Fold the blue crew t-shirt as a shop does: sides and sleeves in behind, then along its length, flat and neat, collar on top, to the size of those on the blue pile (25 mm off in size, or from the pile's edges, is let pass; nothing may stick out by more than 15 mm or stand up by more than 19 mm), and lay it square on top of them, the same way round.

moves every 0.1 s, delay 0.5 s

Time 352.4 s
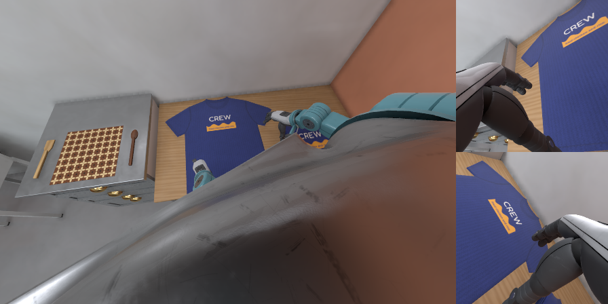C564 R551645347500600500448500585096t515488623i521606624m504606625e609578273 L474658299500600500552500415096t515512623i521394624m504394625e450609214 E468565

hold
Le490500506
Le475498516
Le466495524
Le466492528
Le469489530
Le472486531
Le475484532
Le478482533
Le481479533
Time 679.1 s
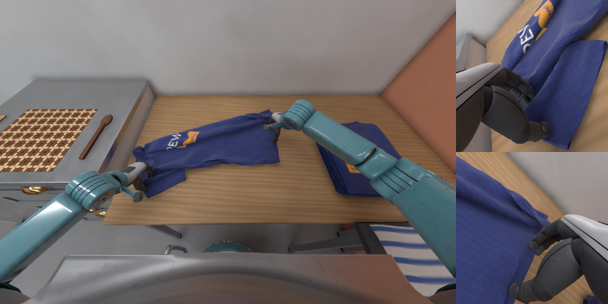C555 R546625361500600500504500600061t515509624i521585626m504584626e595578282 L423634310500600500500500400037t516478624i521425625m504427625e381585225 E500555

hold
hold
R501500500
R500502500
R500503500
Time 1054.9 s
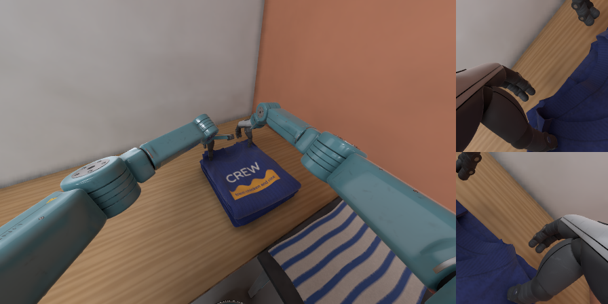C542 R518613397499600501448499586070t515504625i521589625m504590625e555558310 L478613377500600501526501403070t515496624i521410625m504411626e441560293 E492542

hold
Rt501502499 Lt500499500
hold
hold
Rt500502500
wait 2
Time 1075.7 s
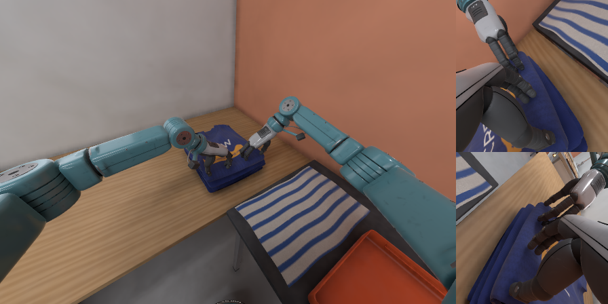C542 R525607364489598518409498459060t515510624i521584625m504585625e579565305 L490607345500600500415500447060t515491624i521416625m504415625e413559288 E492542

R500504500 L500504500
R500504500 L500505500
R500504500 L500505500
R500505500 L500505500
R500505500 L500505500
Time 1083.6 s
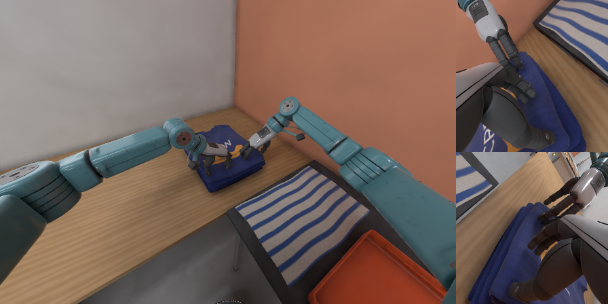C542 R525607365490598518408498460060t515510624i521584625m504584625e578565305 L490606345500600499417500444059t515490624i521416625m504416625e413558288 E492542

R498495504500504501500 L495496504500491500500
R498496504500504501500 L495498504500491501500
R497497505500505501500 L495499504500490500500
R497499506500506501500 L496500504500490500500
R497500507500506501500 L495500504500489500500
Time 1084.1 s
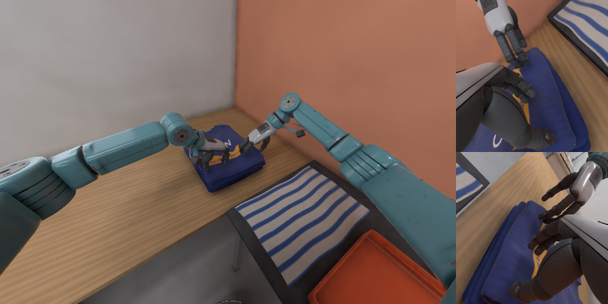C542 R524603366489598518406496465060t515510624i521584625m504584625e578563305 L488603347500600499426500433059t515490624i521416625m504416625e412556288 E492542

R497500507499506501500 L495500505500489500500e500496501
R497499507500506501500 L494500505500488500500
R497500507500506502500 L494499505500488500500
R497500507500506502500 L495500504500488500500
R496500507499506502500 L495500505500488500500
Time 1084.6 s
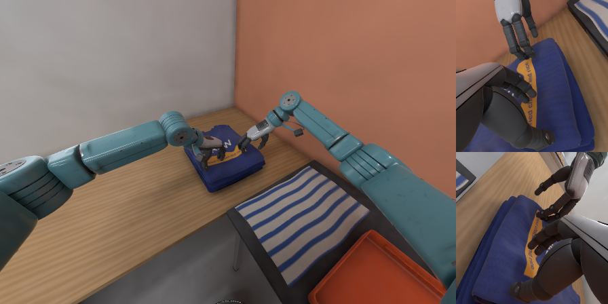C542 R523602369489598518403494474060t515510624i521584625m504584625e577563306 L486602349500600499439499421059t515490624i521416625m504416625e411556288 E492542

R496500508500506501500 L494500505500488500500
R496500508500507501500 L494500505500488500500
R497499507500507502500 L494500505500488501500
R497499507500506502500 L495500505500487501500
R497500507500506501500 L495500505500488500500
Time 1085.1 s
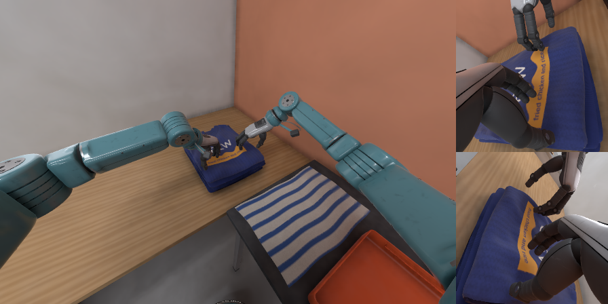C542 R521602373489598519401491485060t515510624i521584625m504584625e576563306 L483602352500600499458499409059t515490624i521416625m504416625e411555288 E492542

R497500507500506501500 L494500504500488500500
R497500507500506502500 L494500504500488500500
R497500507500506502500 L495499505501488500500
R497501506500506501500 L495500505500489500500
R496501506499506501500 L495500504500490500500
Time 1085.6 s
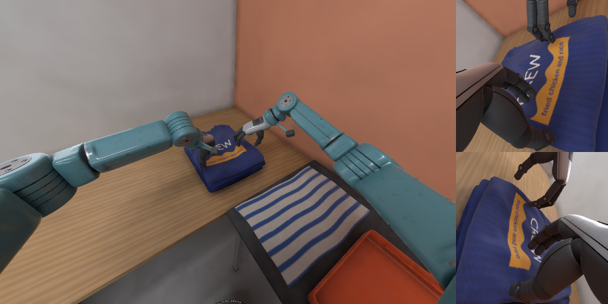C542 R519602377488597520401489497060t515510624i521584625m504584625e574563306 L480602354500600499480499402059t515490624i521416625m504416625e413555289 E492542

R496501506499505501500 L495500504500490500500e505496502
R497502506500505501500 L495501504500490500500
R498503504500504501500 L496502503500491501500
R499506503500504501500 L497505503500492501500
R499506503500503501500 L497506503500492500500
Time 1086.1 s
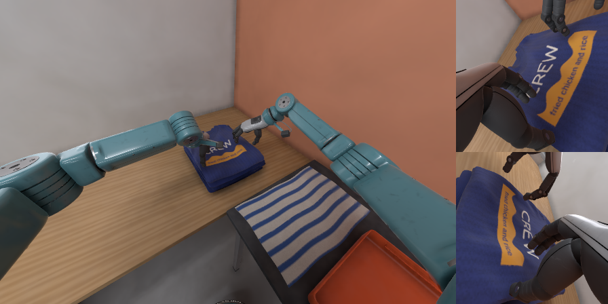C542 R518602380488597520401486508060t515510624i521584625m504584625e573564306 L477602357501600499501499400059t515490624i521416625m504416625e416555290 E492542

R499507503500503501500 L496507503500492500500
R498506503 L497507502500493500500
R498506502500502500500 L497507502500494500500
R499505502500502500500 L498507502500495500500
R500504501 L498505501
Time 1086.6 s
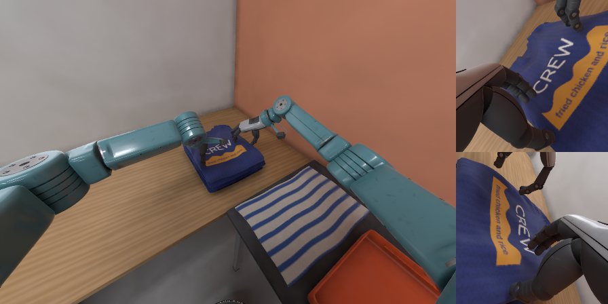C542 R517604383488597521402485516060t515510624i521584625m504584625e572565306 L474604359500600499517499401059t515490624i521416625m504416625e419555291 E492542

L499502501501499500500
L500500500
hold
R500500500
R500501500 L500501500
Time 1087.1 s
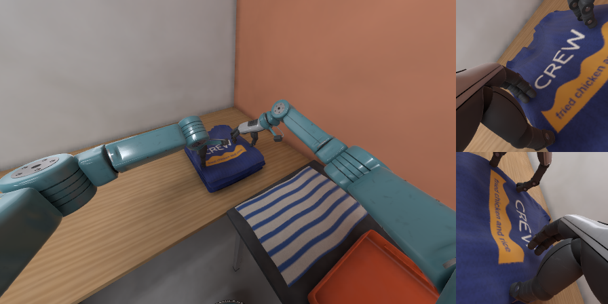C542 R516607384488597521403484519060t515510624i521584625m504584625e570566306 L473607360501600499527499404059t515490624i521416625m504416625e421557291 E492542

R500502500 L500502500
R500504500 L500504500
R500504500 L500504500
R500504500 L500504500
R500504500 L500504500
R500505500 L500505500
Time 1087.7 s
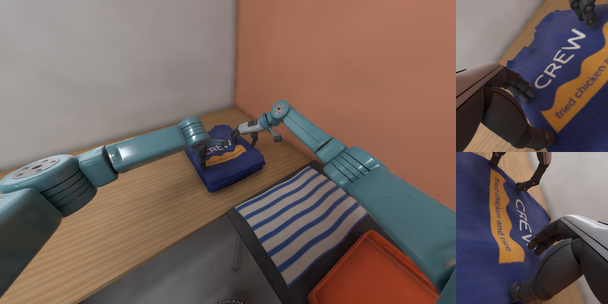C542 R516607384488597521403484519060t515510624i521584625m504584625e570566306 L473607360501600500527500404059t515490624i521416625m504416625e421558291 E492542

R500505500 L500505500
R500504500 L500504500
R500504500 L500504500
R500505500 L500504500
R500505500 L500504500t500501500
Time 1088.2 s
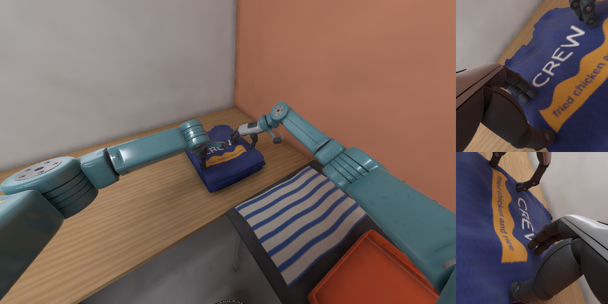C542 R516609384488597521403484519060t515510624i521584625m504584625e570567306 L473609360501600500527500404059t515490624i521416625m504416625e421559291 E492542

R500505500t501499501 L500505500
R500505501 L500505500m500500501
R500500500t501498500 L500500500
L500498501
Rt501498500
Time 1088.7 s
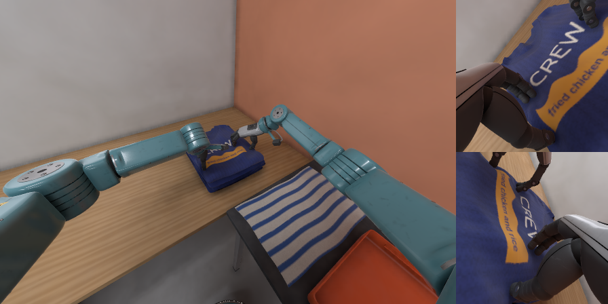C542 R516612384488597521403484519059t515510624i521584625m504584625e569567306 L473611360501600500527500404059t515490624i521416625m504416625e421560290 E492542

Rt501497500
hold
hold
hold
L500501500
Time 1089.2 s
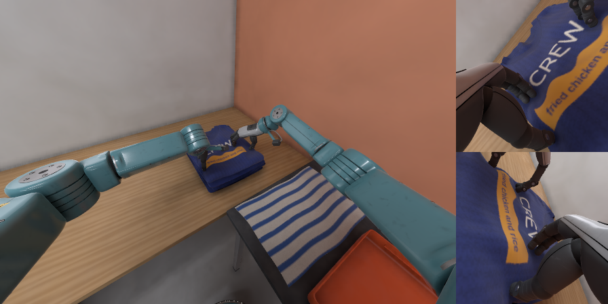C542 R516612384488597521403484519059t515510624i521584625m504584625e569567306 L473612360501600500527500404060t515491624i521416625m504416626e421560290 E492542

R500503501 L500502500m500500499
L500504500
R501503500 L500504500
R501504500 L500504500
L500504500
R500504500
R501505500 L500503500m500500501
L500504500
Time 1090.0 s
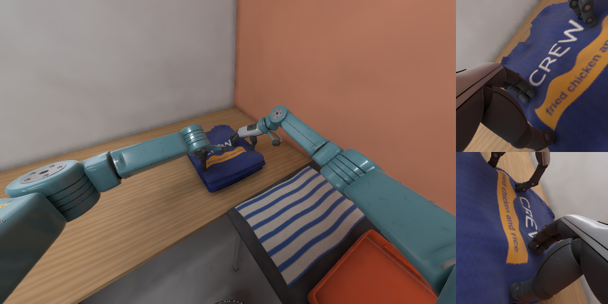C542 R516612384488597521403484519060t515509624i521584625m504584625e569567306 L473613360501600500527500404060t515491624i521416625m504416625e421561290 E492542

Lt500500501
L500504501i501499500
Rt501497501
R500505501 L500505500
Ri501500500
Lt500500499
L500504500498500500500m500499501
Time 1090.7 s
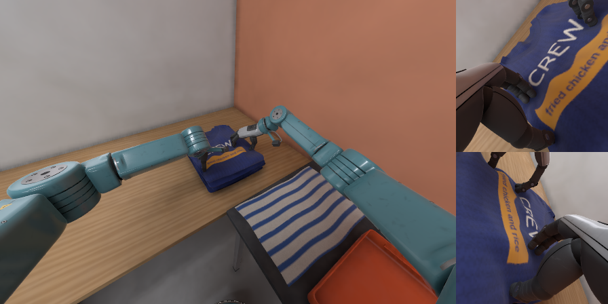C542 R516612384488597521403484519060t515510624i521584625m504584625e569568306 L473613360501600501527501404060t515491625i521416625m504416625e421561291 E492542

hold
Rt501497499
Li500499500
Lt501501500
R501505500i499500500
hold
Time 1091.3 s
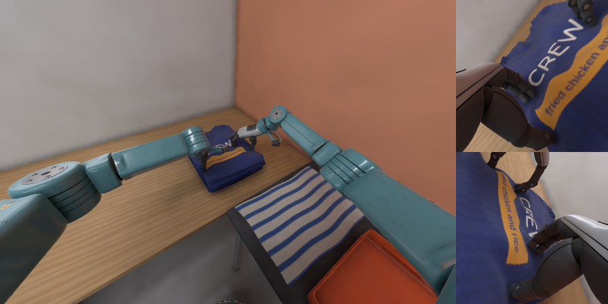C542 R516612384489597521403484519060t515509625i522584625m504584625e569567306 L473613360500600501527500404060t515490624i521416625m504416625e422561291 E492542

hold
hold
hold
Rt502498501
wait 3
R501501500t502492500i500505500m500505500 L500500501t500505500i500494500m499494500
R501496500t502485499i500511500m500511500 L500496500t500512500i499487500m499487500
R501491501t502479498i500515500m500514500 L500492500t500519499i499480499m499480499
R501487500t502481497i501512499 L499488501t501516499i500483498m500482499
R501485500t501487498i500505500 L500486501t500505500i500495499m500488498
R502484499t499500500 L500485500t500498501i500504501m501501500
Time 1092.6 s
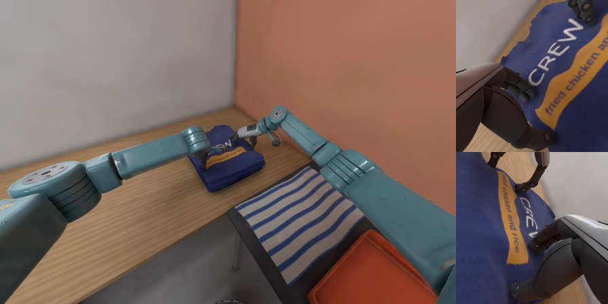C542 R516612384489597521403485519062t515509625i521585625m504585625e569567306 L473613360500600500527500404062t515492624i521415625m504415625e422561291 E492542

R504485499499501501500t498506502i500499500 L499485499t500491502i500507502
R508487498499502501500t498508502i500499500 L496486497t500484503i500510503m500508502
R512489496499504501500 L493489494501501500500t499500500i501501500m500501501
R516492494498505501500 L491491491502502501500t500497500i500504500m500503500
R518493494498505502500 L488493489503503501500t500491501i500507501m500505500
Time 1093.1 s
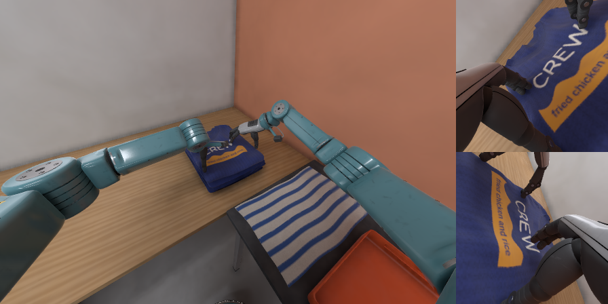C542 R516605384488597521403484519096t517486622i521600625m504599625e571565306 L473607360501600499527499404096t515508624i521397625m504394624e421558291 E492542

R520494493498505502500 L486495487503503501500t501484501i500510501m500507500
R521495493497506502500 L485496486502503500500t500508498i500495499m500499500e477497491
R521495493497506502500 L485495486502503500500
R521494493498506502500 L485494487502503500500
R522494493498506502500 L485495487502503501500i500497499
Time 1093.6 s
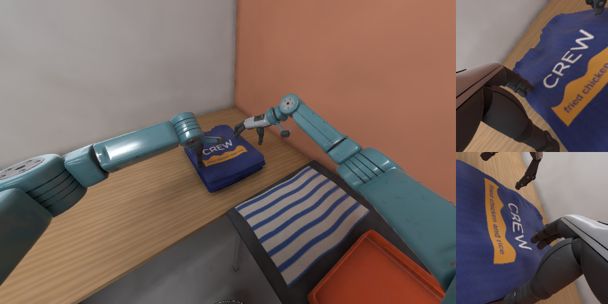C542 R523600382487597519405483526090t515494624i521600625m504599625e579566304 L469601356500600502525502403079t515498626i521406627m504402625e414556289 E492542

R522494493497506502500 L485495487502503501500
R521494493497505502500 L485495487502503501500
R520495493498505502500 L485495487502503500500
R520495493498505502500 L486495487502502500500
R519495494498505502500 L487496488502502501500
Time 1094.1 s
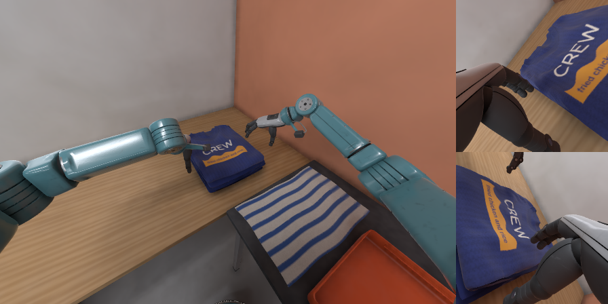C542 R534597378486598517409480537090t515495624i521600625m504599625e591567299 L461598349499600507519507402088t515505624i521401626m504401625e402556284 E492542

R518495494498505501500e516495491 L487496488502502501500
R517495495498505501500 L488497489502503501500
R516495495498505501500 L489496490502503500500
R514497495498504501500 L490497491502502500500
R513497495498503501500 L491497492e488495490
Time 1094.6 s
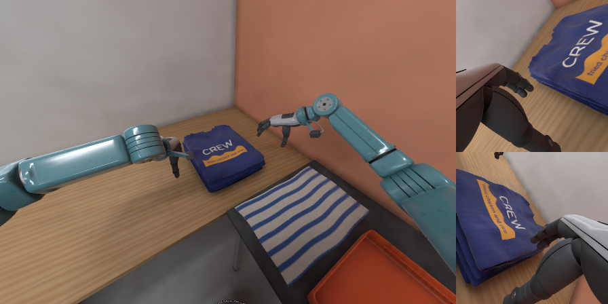C542 R545594374484598514414479547090t515495624i521600625m504599625e599567294 L453596343499599512514512402089t515505624i521401625m504401625e393555277 E492542

R512497496498503501500 L492497493501501501500
R511497497499503501500 L493497493501502501500
R506499498 L495498496
R502500499
hold
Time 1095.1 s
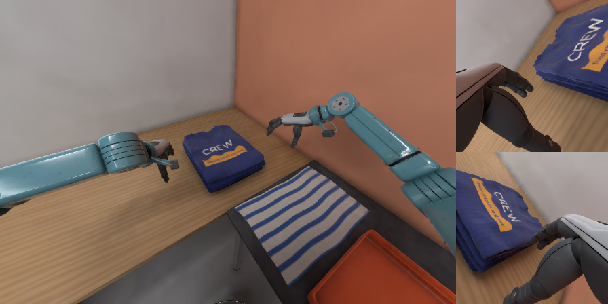C542 R553591371483598512419479554090t515495624i521600625m504599625e606565289 L448594337499599515510516402089t515505624i521401625m504401625e385554271 E492542

hold
R500499500
R500496500e498498500 L500496500e501503499
R500490500e496495499 L500490500e503505496
R500484499e494490499 L500485499e504501495
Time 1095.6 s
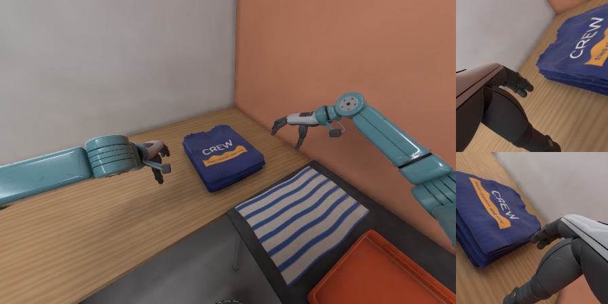C542 R556591370482598512420479557090t515495624i521600625m504599625e608565288 L445593336498599516509516402089t515505624i521401625m504401625e383553269 E492542

R500479499e493486499 L500479499e505496494
R500474500e493482500 L500474499501500500500e506493495
R500474500e493482500 L500475500e506491495
R500478500e494482499 L500479500e506489496
R500482500e495482498 L500481500e505488496
R500482500e495482498 L500481500e505487496
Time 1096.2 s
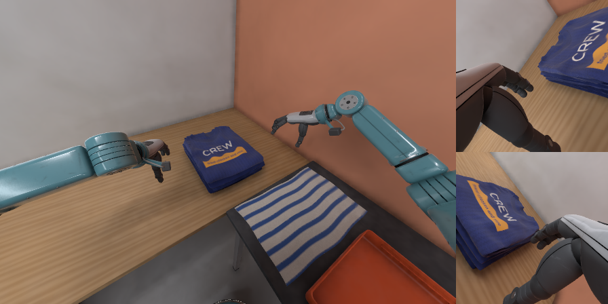C542 R556590371482598512420479556090t515495624i521600625m504599625e605565289 L445592337498599516509516402089t515505624i521401625m504401625e384557269 E492542

R500481500e495482498 L500482500e505487496
R500480500e495481499 L500480500e505487496
R500481500e495481499 L500481500e505487496
R500481500e495481499 L500480501e505486496
R500481500e495481499 L500481500e505486496
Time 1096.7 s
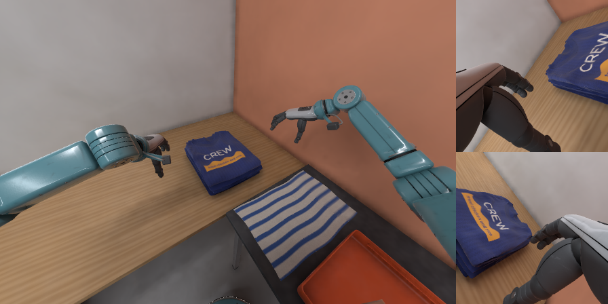C542 R555588375482598512420479556090t515495624i521600625m504599625e602566293 L445590341498598517509517402089t515505624i521401625m504401625e386562270 E492542

R500480501e495480499 L500481500e505486497
R500481501e495481499 L500482500e505487497
R500481500e495481499 L500481500e506488497
R500480500e495481499 L500480500e507488497
R500481500e495481499 L500481500e507489497
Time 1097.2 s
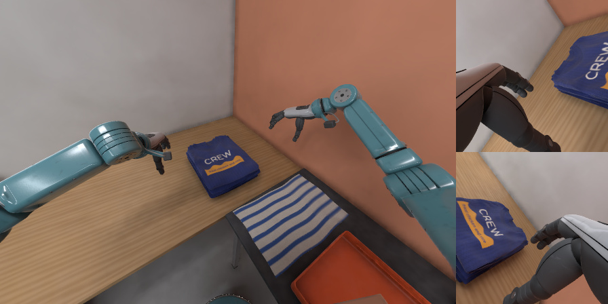C542 R555588378482598512420479556090t515495624i521600625m504599625e598567296 L444591344498598517509517402089t515505624i521401625m504401625e389566271 E492542

R500484500e494483499 L500484500499500500500e507490496
R500489501e494485499 L500489501e508493495
Re495492499 L500494501e507501496
Le504505498
R499500500
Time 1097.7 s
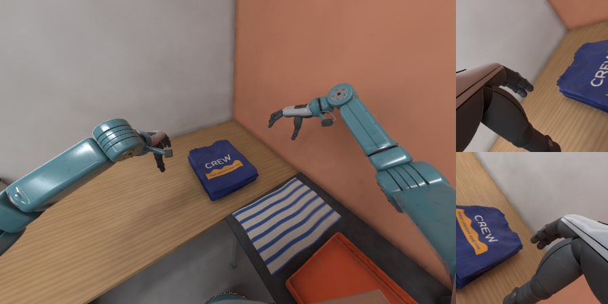C542 R555588381482598512420479556090t515495624i521600625m504599625e595567298 L444591347498599517509517402089t515505624i521401625m504401625e391570272 E492542

hold
hold
hold
B505502501
B517507503
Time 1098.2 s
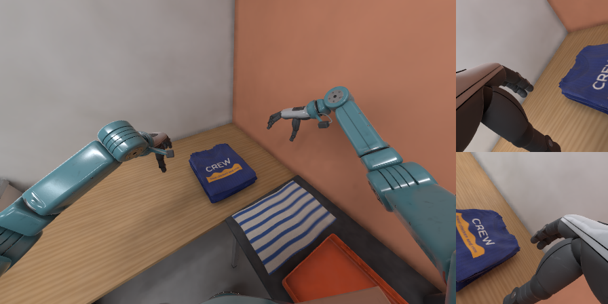C542 R554592383482598512420479556090t515495624i521600625m504599625e593570299 L444594348498599516509516402089t515505624i521401625m504401625e394576272 E492542

B531513505
B542518506
B549520508
B550521508
B547519507
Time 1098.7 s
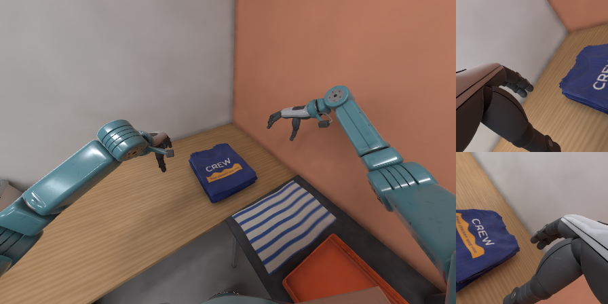C542 R554591383482598512420479556090t515495624i521600625m504599625e592570301 L444593349498599517509517402089t515505624i521401625m504401625e392576274 E492542

B538516506
B526511505
B512505502
hold
hold
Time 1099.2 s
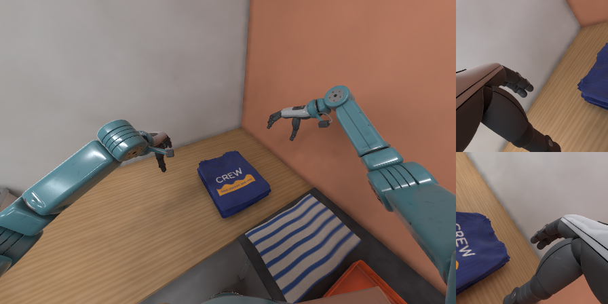C542 R554591383482598512420479557090t515495624i521600625m504599625e592570301 L444593348498599516509516402089t515505624i521401625m504401625e392576274 E492542

hold
hold
hold
hold
hold
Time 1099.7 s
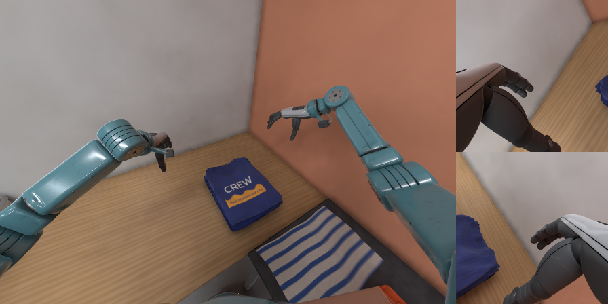C542 R554591383483598512420479557090t515495624i521600625m504599625e593570299 L444593348498599516509516402089t515505624i521401625m504401625e394576272 E492542

hold
hold
R500501500 L500501500
R500505500e499507501 L500505500e503510500
R500512500e498515501 L500512500e506521500
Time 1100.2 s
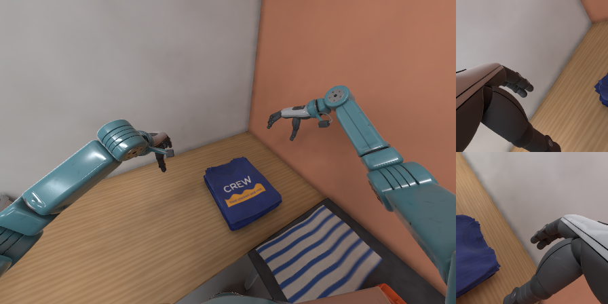C542 R554591383482598512420479556090t515495624i521600625m504599625e593570299 L444593348498599516509516402089t515505624i521401625m504401625e394576272 E492542

R500519500e498522502 L500519500e507529501
R500523501e499525501 L500523501e506532500
R500528501e499528501 L500528500e506534499
R500525500e500526501 L500525500e505531500
R500522500e500524501 L500521501e504527502
